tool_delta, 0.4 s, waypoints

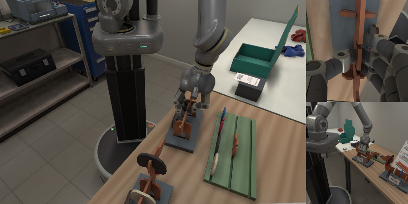R 138 479 511, -10 99 4, -93 -10 34, 0, tips 0 -11 173, 30 12 177, 0 11 179, -30 11 178. Base. Camera 1465, 0 66 75, 100 -1 0

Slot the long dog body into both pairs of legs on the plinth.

R497501503500500500501t500498500i500501500m500501500r500501500
